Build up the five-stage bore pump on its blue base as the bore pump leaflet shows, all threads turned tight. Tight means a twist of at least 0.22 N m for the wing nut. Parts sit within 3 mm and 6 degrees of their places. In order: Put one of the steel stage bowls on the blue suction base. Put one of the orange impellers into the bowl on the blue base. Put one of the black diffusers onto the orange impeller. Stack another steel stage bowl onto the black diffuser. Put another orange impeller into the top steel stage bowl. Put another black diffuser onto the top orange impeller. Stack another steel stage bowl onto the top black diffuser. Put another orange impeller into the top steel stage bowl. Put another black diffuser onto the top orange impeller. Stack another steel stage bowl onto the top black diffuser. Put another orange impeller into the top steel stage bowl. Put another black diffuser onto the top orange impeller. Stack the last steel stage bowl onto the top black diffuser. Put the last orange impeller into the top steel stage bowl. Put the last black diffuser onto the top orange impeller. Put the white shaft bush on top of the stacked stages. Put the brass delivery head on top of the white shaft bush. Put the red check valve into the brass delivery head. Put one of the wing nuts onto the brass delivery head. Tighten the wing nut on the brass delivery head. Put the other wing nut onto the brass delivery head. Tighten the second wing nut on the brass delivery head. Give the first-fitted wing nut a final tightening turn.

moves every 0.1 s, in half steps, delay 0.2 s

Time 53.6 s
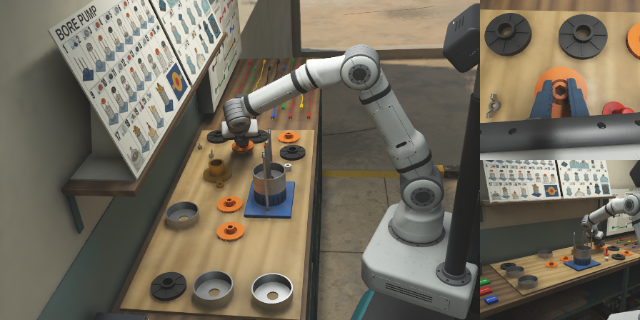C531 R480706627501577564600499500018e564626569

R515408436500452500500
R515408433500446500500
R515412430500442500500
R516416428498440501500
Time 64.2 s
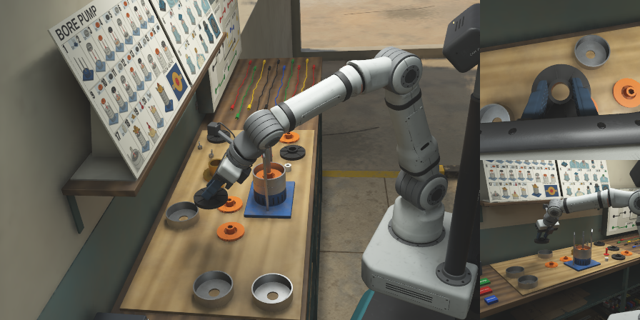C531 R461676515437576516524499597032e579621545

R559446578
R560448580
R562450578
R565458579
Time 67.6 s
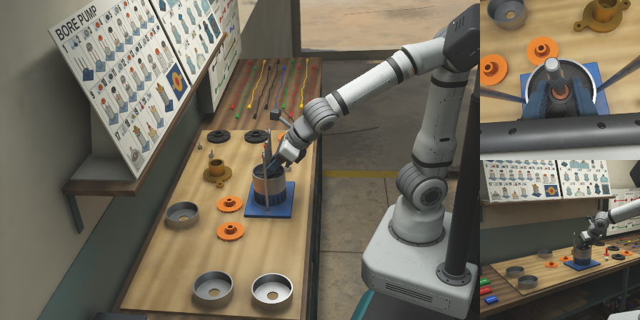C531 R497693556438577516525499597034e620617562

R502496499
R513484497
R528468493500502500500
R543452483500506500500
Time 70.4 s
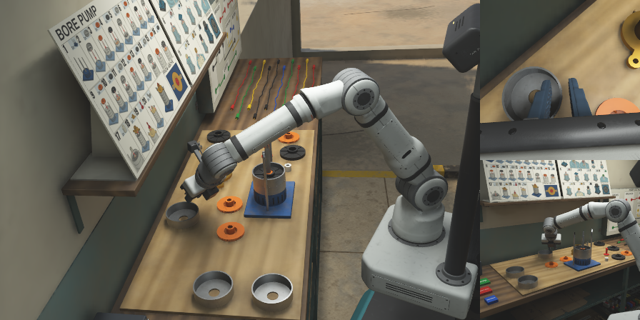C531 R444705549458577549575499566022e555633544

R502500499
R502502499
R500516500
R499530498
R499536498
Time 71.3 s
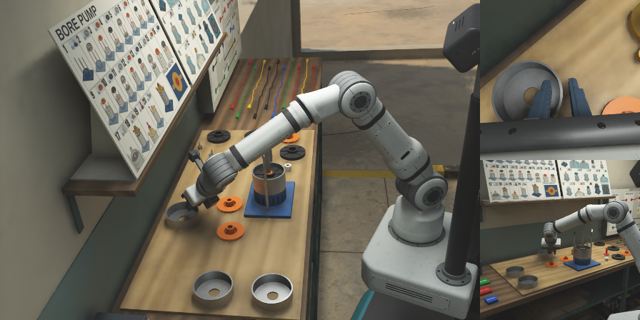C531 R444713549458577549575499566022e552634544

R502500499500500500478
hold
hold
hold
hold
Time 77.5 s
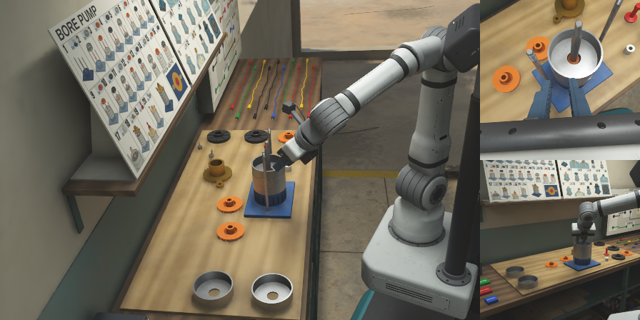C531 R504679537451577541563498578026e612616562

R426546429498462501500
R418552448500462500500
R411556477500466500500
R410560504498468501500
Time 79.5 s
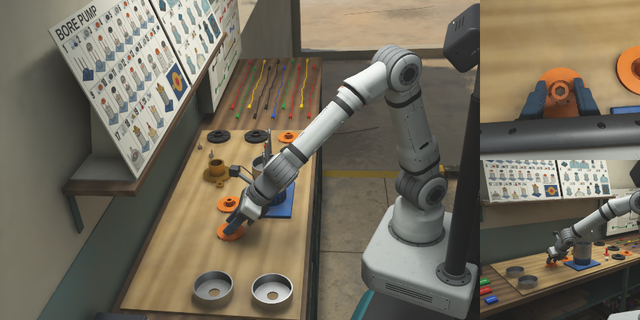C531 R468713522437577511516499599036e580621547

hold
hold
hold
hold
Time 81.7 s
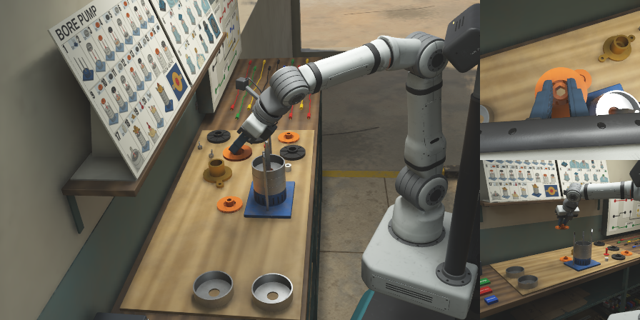C531 R479658535441576525538499593018e600616556

R559512565500478500500
R550518557500480500500
R533524537502484499500
R518526522
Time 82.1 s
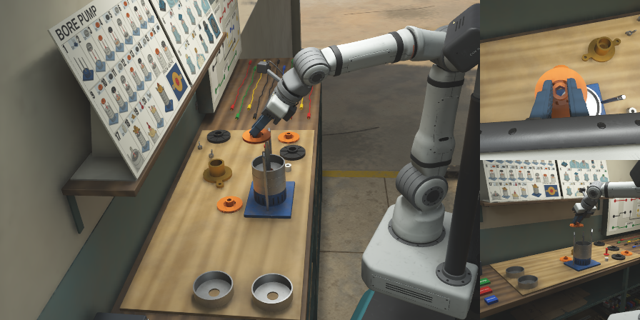C531 R492657550437576516524499597018e619617562

R505518506
R501508502
hold
hold
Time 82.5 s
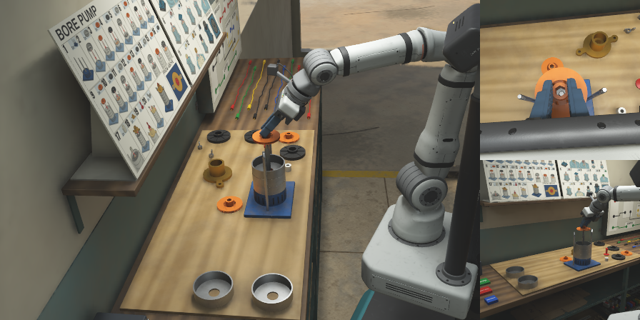C531 R497662555437577512517499599018e626618562

R500510500
R500524500
R500534500
R500536500
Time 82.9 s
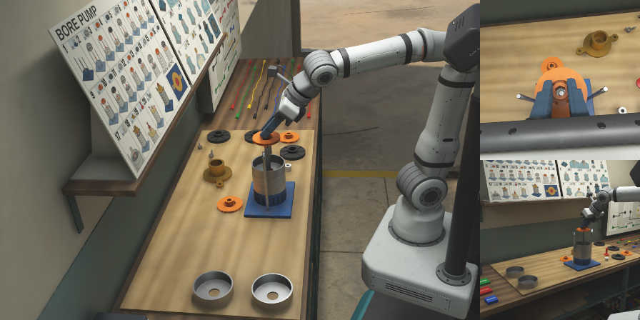C531 R497664555437577512517499599018e626618562

R500538500499498498500
R500538500
R500538500
R500550500499500496500
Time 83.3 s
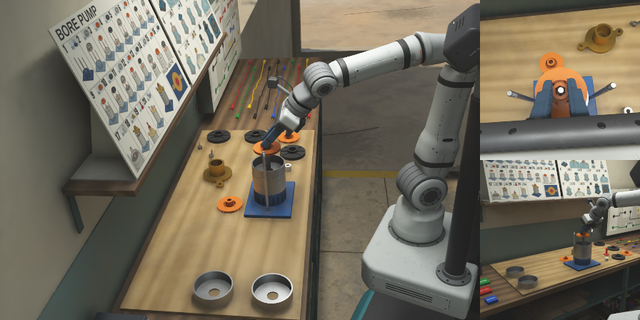C531 R497671555437577511516499599018e626618562

R500560500
R500562500
R500568500
R500572500
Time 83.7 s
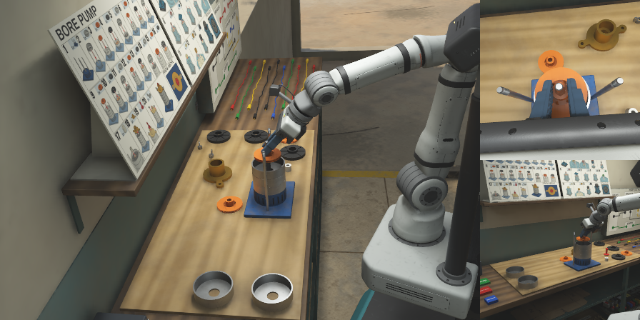C531 R497677555436576511516499599018e626618562

R499568498501500492500
R499558498500502490500
R498544501
hold
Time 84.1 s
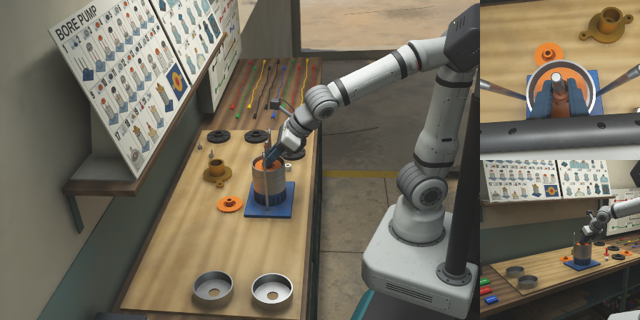C531 R497686555437577511516499599018e623617561

hold
R500514500500500497500
R502502499500500500512
R502500499
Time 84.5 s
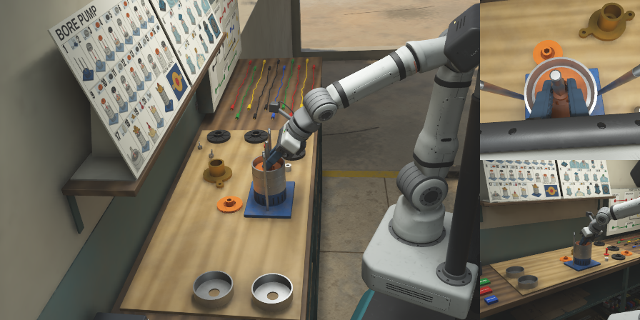C531 R497687555437577511516499599018e622617561

hold
hold
hold
hold
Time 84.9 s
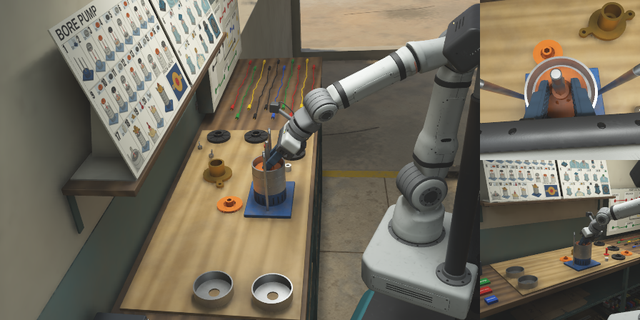C531 R497688555437577511516499599030e623618561

R503496500
R514482499
R529464497
R541442500500506500500
R545424507500512500500
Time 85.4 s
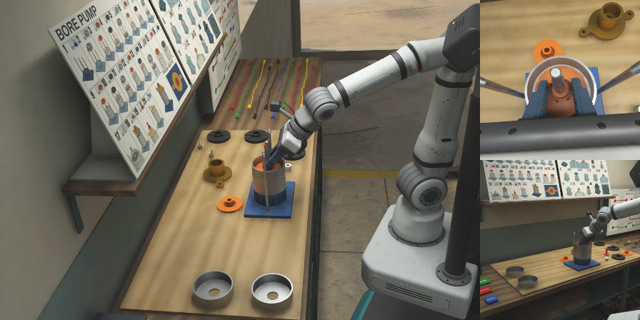C531 R498686555437577511516499599030e624618562

R530414527500520500500
R509416549500526500518
R487434575500530500500
R478454596500530500500
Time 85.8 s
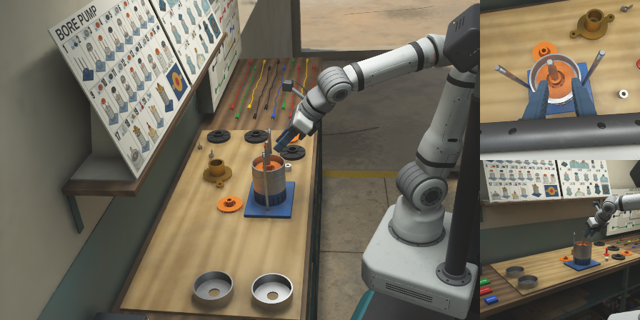C531 R506671557438577516524499597030e634620564

R477484607502530499500
R477510610502530499500
R471530607500528500500
R462540601501526502500
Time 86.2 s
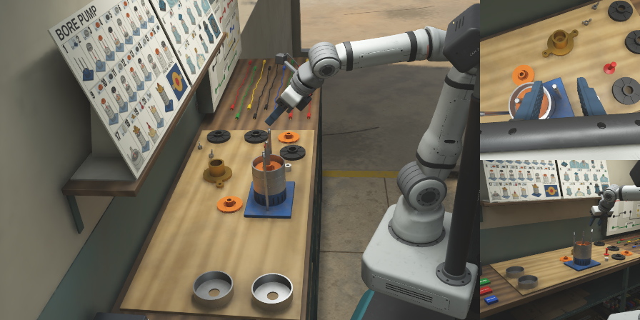C531 R503661576443577529544499590048e630619559

R455544597501524502500
R450546593503522500500
R449548592502518499500
R444550590500516500500
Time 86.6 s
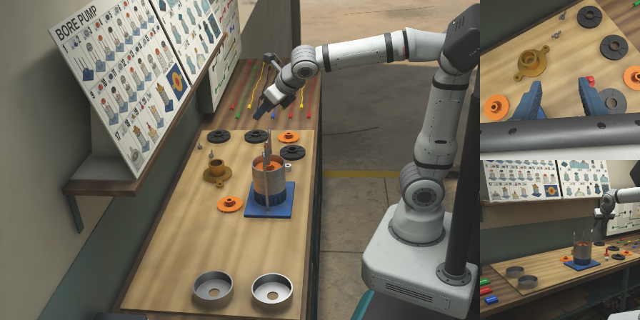C531 R497667595449577538559499581048e617617557

R443552588501514502500
R443552585501510502500
R443550585501508502500
R445550587
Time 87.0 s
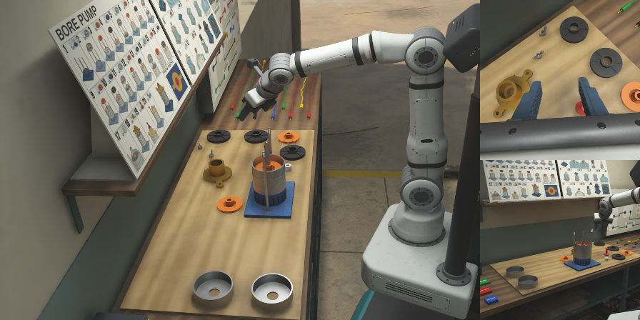C531 R485678616455577545570499572048e599617562

R443552585
R445552584
R444554583500496500500
R445556581500494500500
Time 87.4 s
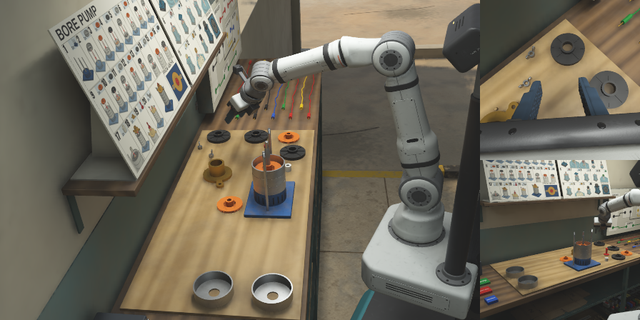C531 R473688634456577547572499569048e582620570

R449556573501492502500
R456556562501492502500
R467550542501494502500
R481540524
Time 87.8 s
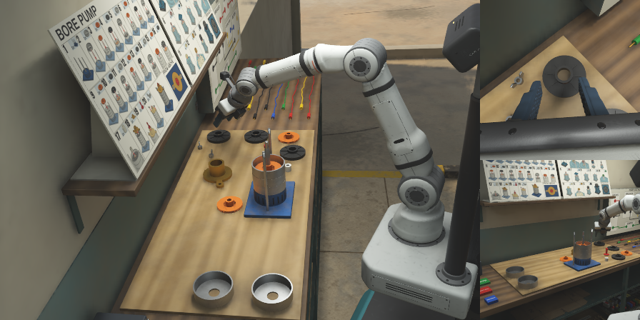C531 R462700651455577545570499572048e567627581

R494520508
hold
R500500500
hold
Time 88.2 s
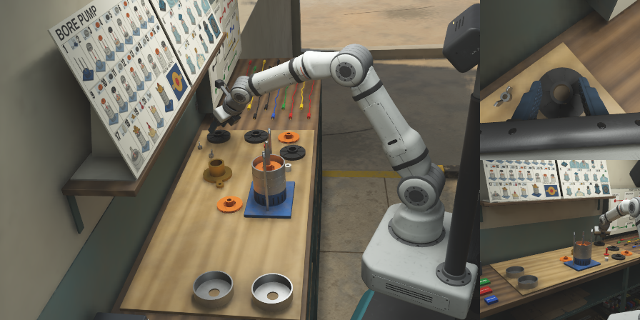C531 R457708657453577544568499573048e561632586

R500502500
R502508499
R502516499
R500520500
R500518500
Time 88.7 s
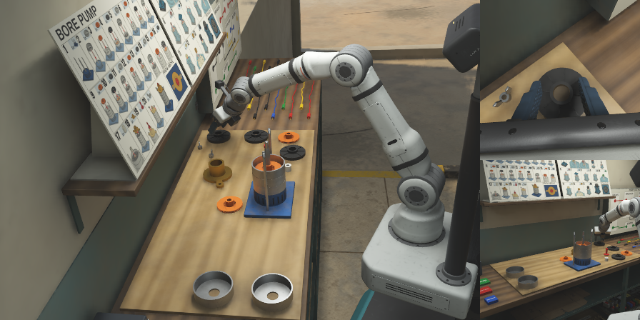C531 R457709657453577544568499573048e560632586

R500512500
hold
hold
R500498500500498500460
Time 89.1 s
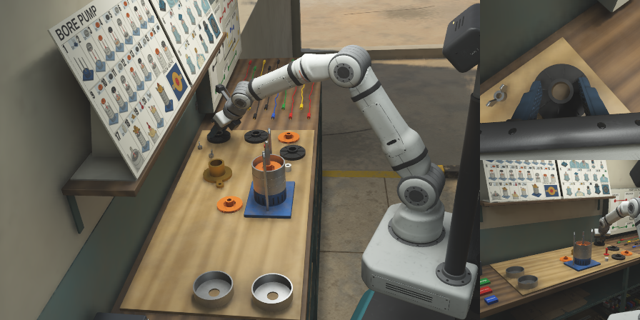C531 R457712657453577544568499573048e560633587

R500498500500498500460
R501498502500500500460
hold
R500500500
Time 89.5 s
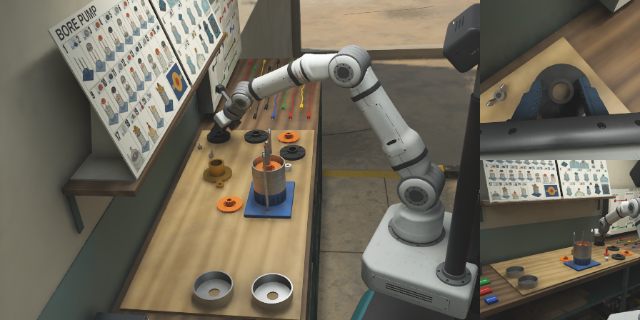C531 R457712657453577543567499574048e560633587

R502500499500500500460
R502500499500500500464
R500500500
R500496500
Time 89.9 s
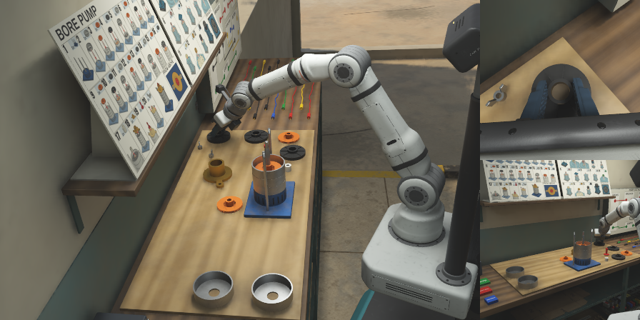C531 R457712657453577544568500574033e560633587

R500482497
R502464493
R510450471500498500500
R519442448500496500500
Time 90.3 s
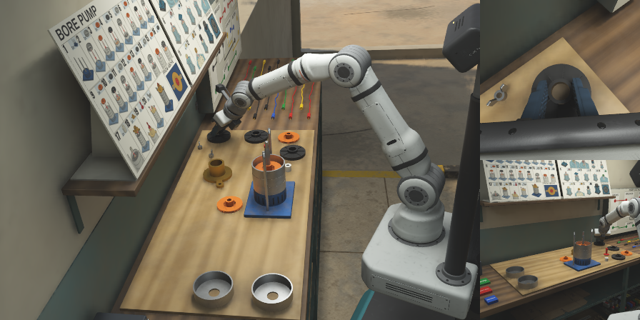C531 R457711657453577544568499574032e560632587

R527438429500492500500
R529440419500490500500
R531444415499488498500
R531444412499488498500
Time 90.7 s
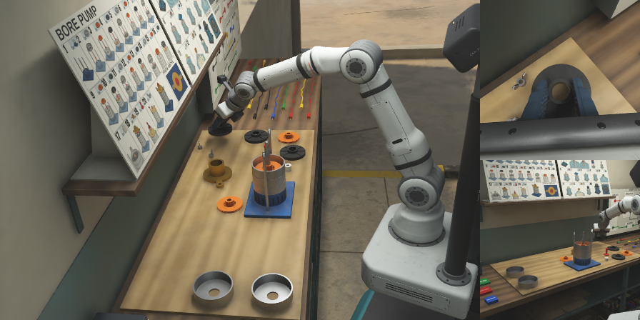C531 R461700647452577542565499576032e568627580

R530446413500488500500
R531446412500486500500
R531446412499484498500
R531446412499484498500
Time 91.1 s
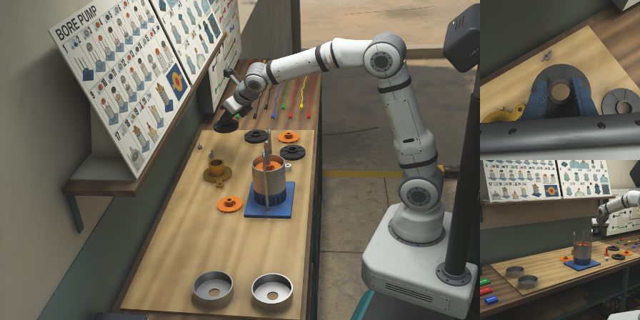C531 R467688629448577538559499581032e581620571

R531448412500484500500
R531448412500484500500
R531446412500484500500
R531446412499484498500
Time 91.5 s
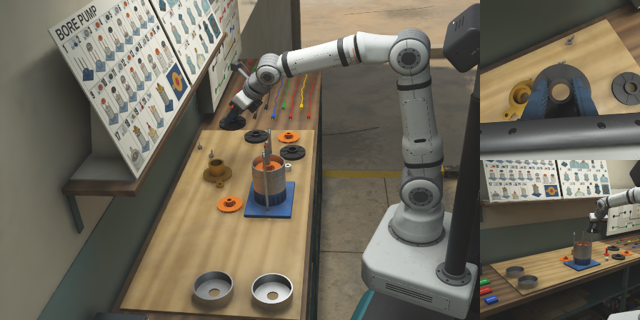C531 R474677610445577532549499587032e594617563

R533448411499486498500
R533452411498486501500
R534456410498486501500
R537460410499486498500
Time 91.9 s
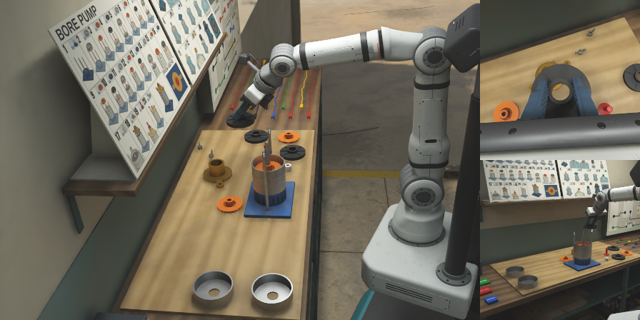C531 R480665592442577526539498592032e606616559

R539470406499486498500
R542480406500488500500
R543496413500490500500
R540512426
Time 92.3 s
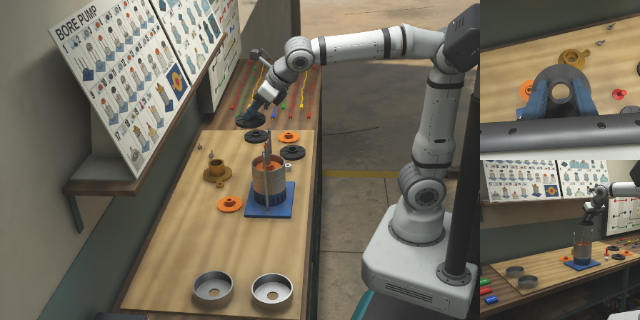C531 R488657572439577520530499595032e617617559

R526524450499496498500
R516526472
R505518488
hold
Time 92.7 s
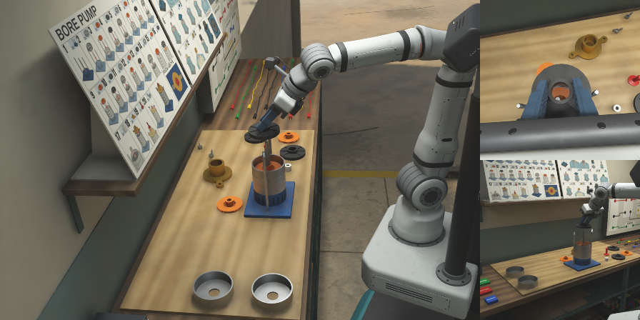C531 R496658557438577517525498597032e624618562

hold
hold
R500516500
R500536500
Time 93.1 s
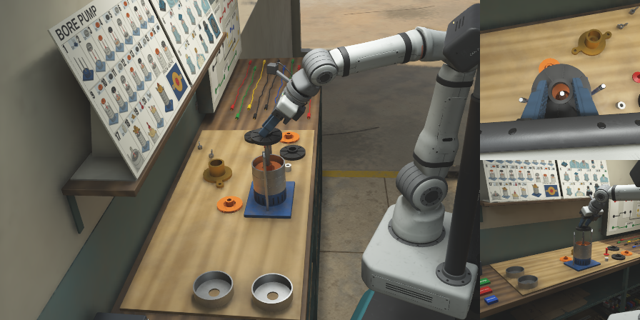C531 R497661555439577517525499597032e625618562

R500560500498500501500
R500574500
R500574500
R500564500
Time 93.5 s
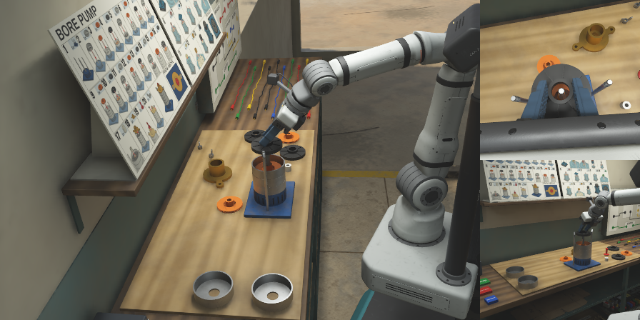C531 R497670555438577516525499597032e625618562

R502550499
R503536500
R500530500
R497524500
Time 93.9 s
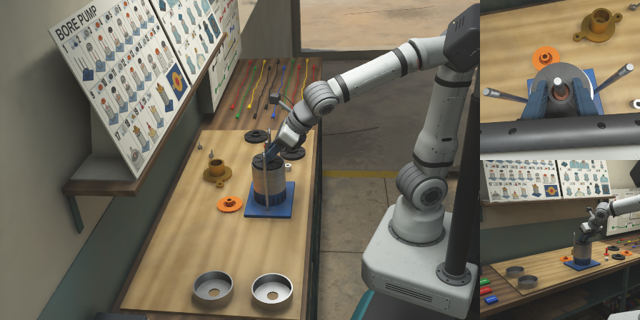C531 R497682555438577516525500597033e623617562

R500512500
hold
R500502500500500500500
hold
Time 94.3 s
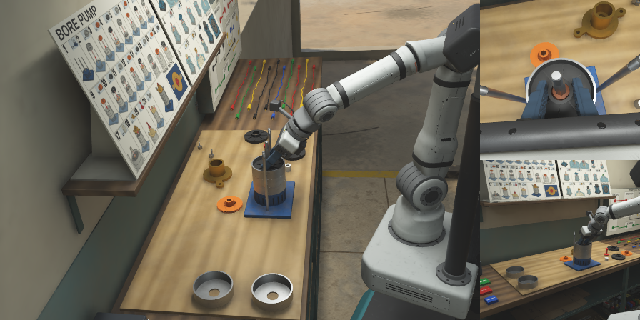C531 R497686555438577516525499597032e622617562

hold
R499502498
R497502497
R499500496
R502500496
R504500499
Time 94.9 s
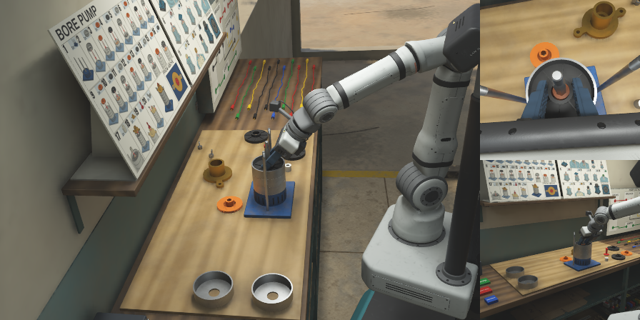C531 R497686555438577517525499597032e622617562

R506500501
R504500502
R503500503
R497500503
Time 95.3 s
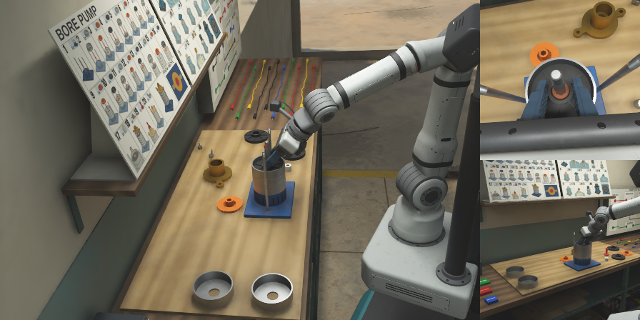C531 R497686555438577516525499597032e622617562

R496500501
R496500498
R498500494
R500500497
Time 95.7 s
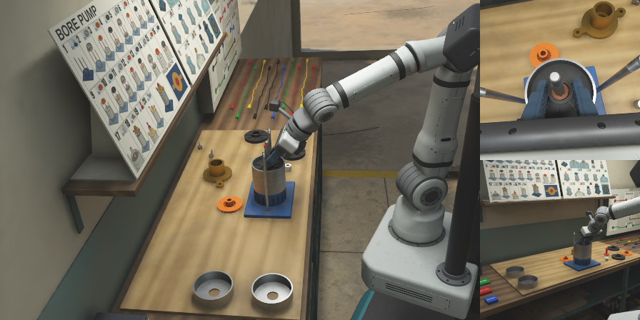C531 R497686556438577516525499597032e622617562

R503500500
hold
hold
hold
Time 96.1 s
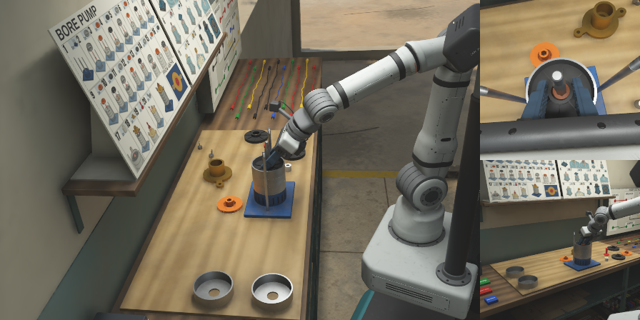C531 R497686555438577516525499597032e622617562

R500500500500500500510
hold
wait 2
R502498499
R513484497
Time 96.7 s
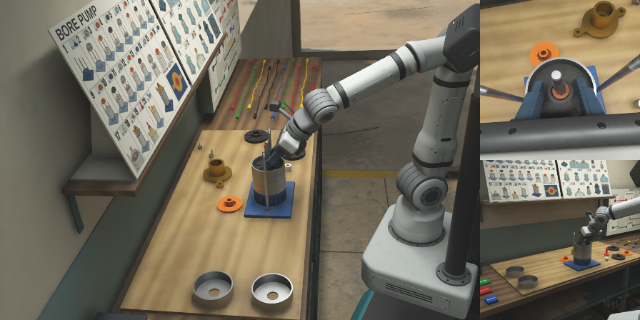C531 R497686555438577516525499597042e622617562

R526468491
R539462475
R541468456500502500500
R535482430500506500500
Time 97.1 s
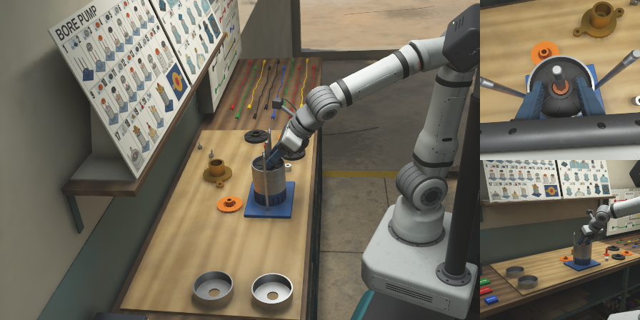C531 R499683554438577516525499597042e625618563

R524494410500510500479
R501510401500514497500
R477518400499516498500
R458526402500516500500
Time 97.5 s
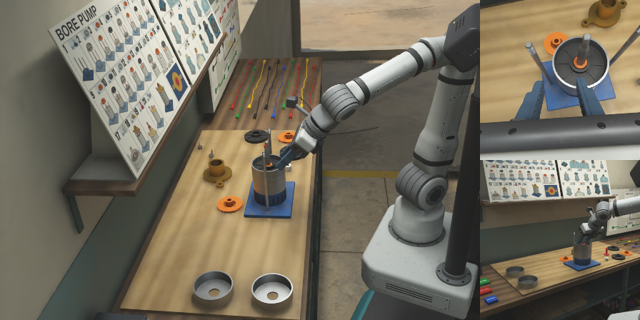C531 R507679541438576519529499596042e627618568

R452526407500516500500
R446528412500518500500
R442528413500518500500
R440528415500518500500
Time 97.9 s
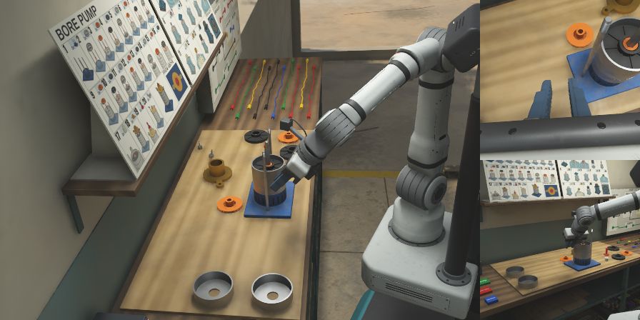C531 R500683521441576527540499592021e607616559

R441528416498518501500
R440530417498516501500
R441530416500516500500
R440532417500516500500
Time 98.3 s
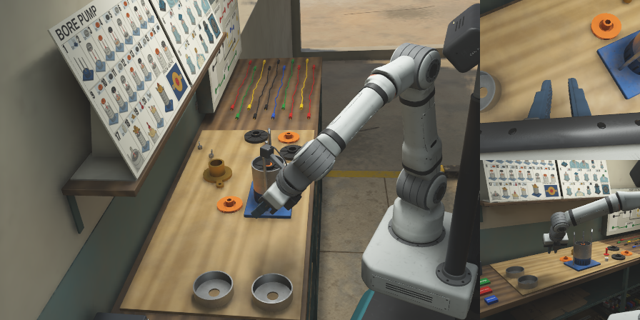C531 R488689503446576535552499585021e587620541

R440536420500514500500
R443540431498510501500
R449544441498508501500
R464542465
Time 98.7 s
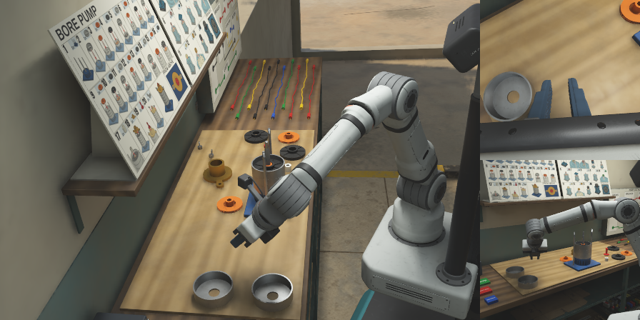C531 R475696485450577541562498578021e570630524

R479538487
R492520499
hold
hold
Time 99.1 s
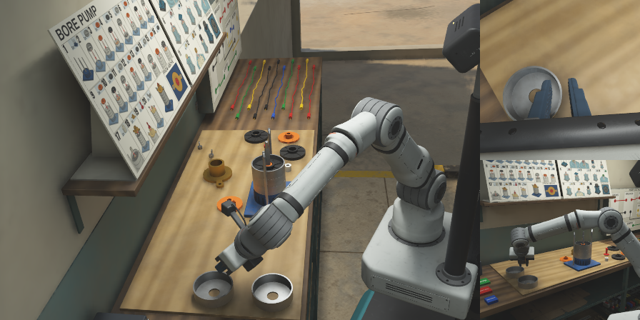C531 R467705477452577543565499576021e561639515

hold
hold
R501516502
R501530502
R498536501
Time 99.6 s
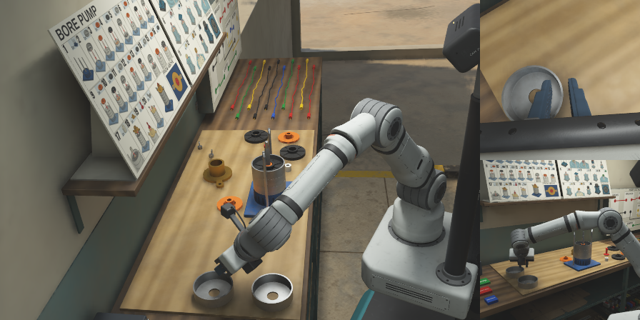C531 R467706477451577542565499576021e561639515

R500530500
R500520500
hold
hold
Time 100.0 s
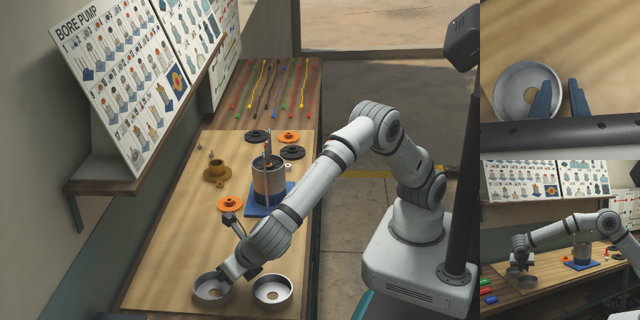C531 R467712477451576542565499576021e560641514

R500498500500500500478
hold
hold
hold
hold
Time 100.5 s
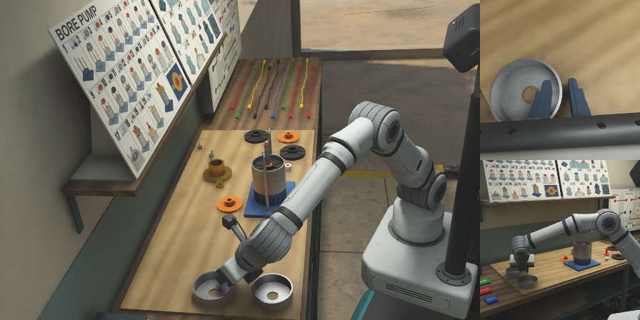C531 R466713477451576542565499576017e560641514

hold
R501496502
R501482502
R502460506
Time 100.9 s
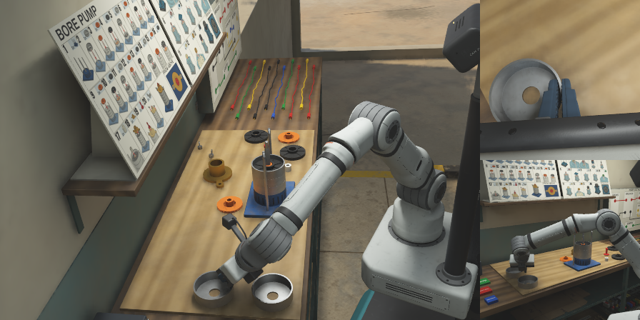C531 R466713477451576542565499576004e560641514

R511440522
R519426542
R524418558
R528418565
